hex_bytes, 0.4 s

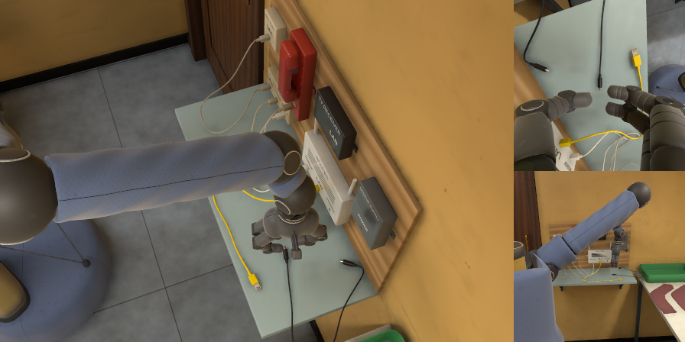R 68 1153 538, 0 100 10, -100 1 -5, 21, tips 0 -23 158, 15 21 160, -15 21 160. Base. Camera 1238, 0 85 53, 100 0 0

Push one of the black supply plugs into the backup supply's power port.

80882C8F37E0813704DC2800800800800800800800800800800800800
